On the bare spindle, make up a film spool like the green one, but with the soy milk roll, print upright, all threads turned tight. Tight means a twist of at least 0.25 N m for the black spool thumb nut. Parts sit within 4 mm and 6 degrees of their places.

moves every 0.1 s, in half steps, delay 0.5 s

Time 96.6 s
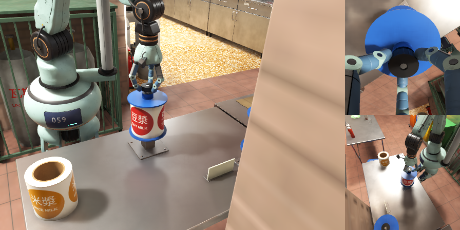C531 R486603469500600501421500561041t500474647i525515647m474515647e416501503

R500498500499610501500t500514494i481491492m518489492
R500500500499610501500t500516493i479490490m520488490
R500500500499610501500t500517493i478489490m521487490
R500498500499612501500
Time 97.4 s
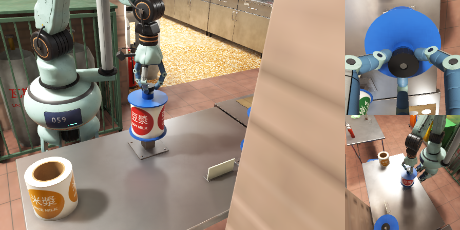C531 R486603469500600500517500599037t500475646i524513646m477514646e416501503

R500500500499610501500
R500498500499612501500
R500498500499612501500
R500498500499614501500
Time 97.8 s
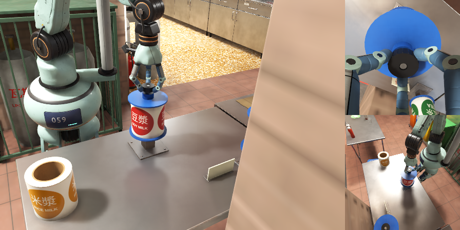C531 R486603469500600500590500544037t500475646i524513646m477513646e416501503

R500498500499612501500
R500498500499608501500
R500498500499610501500
R499498499499610501500
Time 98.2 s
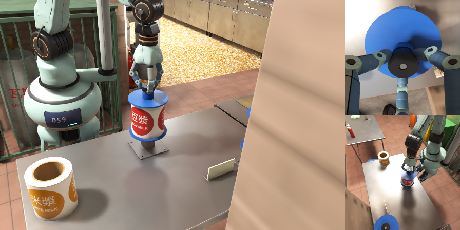C531 R486603469500600500596500473037t500475646i524513646m477513646e416501503

R499498499499610501500
R500498500499610501500
R500498500499610501500
R500500500499610501500
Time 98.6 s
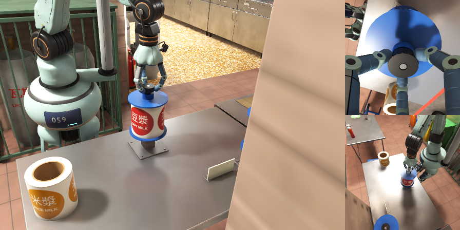C531 R486603469500600500543500410037t500475646i524513646m477513646e416501503

R500500500499610501500
R499498501500612500500t500512496i485493494m515491494
R499498501499612501500t500503499i495498499m504497499
R499498499499600501500t500499500i501500500m499501500
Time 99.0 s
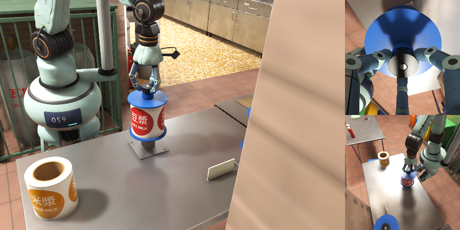C531 R486603469500600500462500407037t500475646i524513646m476513646e416501503

R500500500500558500500t500497500i503501500m497502500
R500500500500520500500t500496500i504502500m497502500
hold
Ri501501500
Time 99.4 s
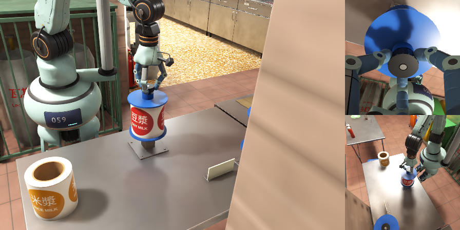C531 R486603469500600500406500466037t500475646i524513646m476513646e416501503

R500500500500490500500t500498500i501501500
R500500500500450500500t500498500
R500500500501410499500
R500500500501392499500t500499500m499501500
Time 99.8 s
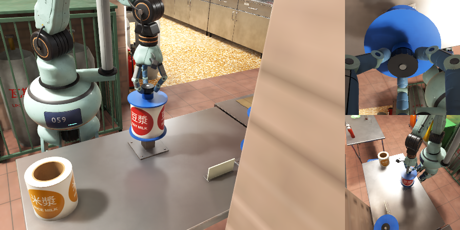C531 R486603469500600501403500523044t500471646i526514646m473515647e416501503

R500500500501390499500i500501500
R500500500501388499500
R500500500501390499500
R500500500501390499500
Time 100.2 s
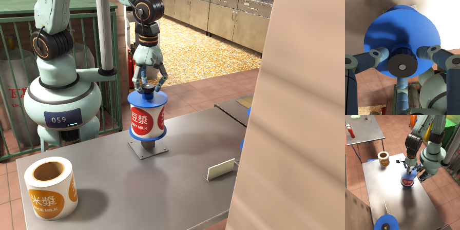C531 R486603469500600500400500507048t500468646i528516646m472516647e416501503

R500500500501388499500
R500500500501390499500
R500500500501388499500
R500500500501390499500
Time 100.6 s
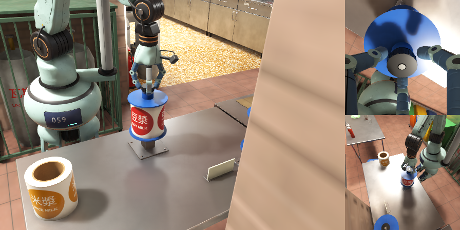C531 R486603469500600500427500431050t500467646i528516647m471517647e416501503

R500500500501388499500
R500500500500390500500
R500500500500388500500
R500500500501390499500
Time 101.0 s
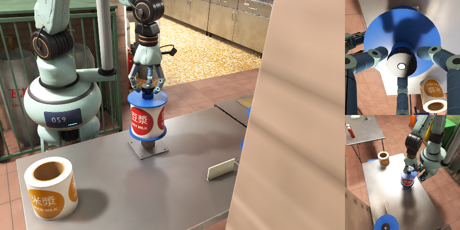C531 R486603469500600500502500400050t500467646i528517647m471517647e416501503

R500500500501388499500
R499500499501388499500
R500500500501390499500
R500500500500388500500
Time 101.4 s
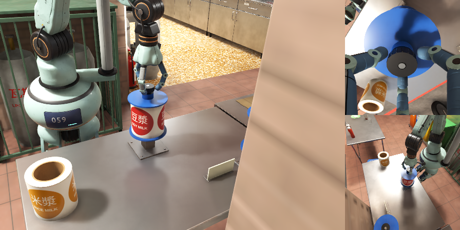C531 R486603469500600500576500435050t500467646i528517647m471517647e416501503

R500500500500390500500
R500500500501390499500
R500500500501390499500
R500500500501388499500
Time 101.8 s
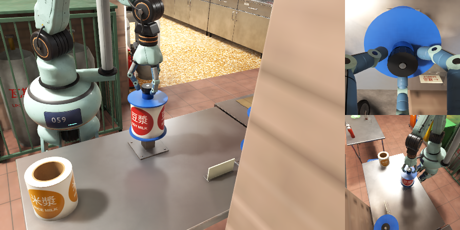C531 R486603469500600500599500512050t500467646i528517647m471517647e416501503

R500500500500388500500
R500500500500388500500
R500500500501390499500t500505500i496497500m505497500
R500500500501390499500
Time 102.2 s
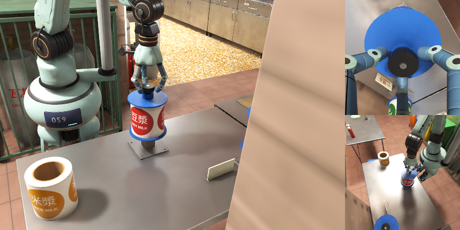C531 R486603469500600500558500582050t500467646i528517647m471517647e416501503

R500500500501400499500t500505500i496497500m505497500
R500500500500440500500t500505500i496498500m501499500
Rt500503499i496498499m506497498
R500500500500498500500t500509497i488493495m514493494
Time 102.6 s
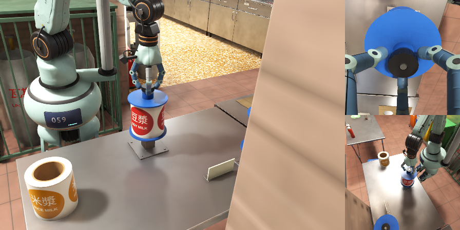C531 R486603469500600500477500597050t500467646i528517647m471517647e416501503

Rt500515493i481488490m523488489
R500500500500512500500t500516493i479487489m523488488
R500500500500552500500
R500498500499590501500
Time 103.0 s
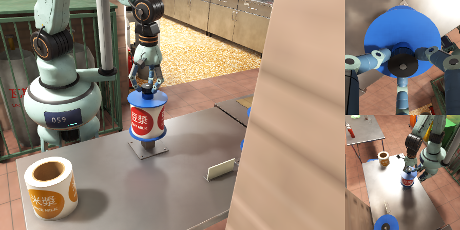C531 R486603469500600500421500562041t500473647i525514647m475514647e416501503

R500498500499608501500t500510496i485493494m515491494
R500500500499610501500t500512495i483492492m517490492
R499500499499612501500t500514494i480490491m519489491
R500498500499612501500t500516493i479489489m521487489
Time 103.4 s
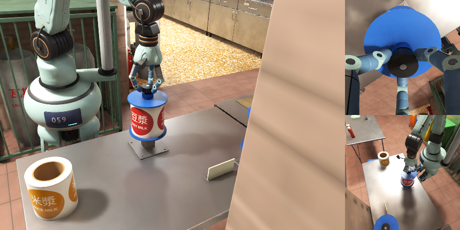C531 R486603469500600500423500564037t500474646i524513646m477513646e416501503

R500498500499612501500
R500500500499612501500
R500500500499612501500
R500498500499610501500
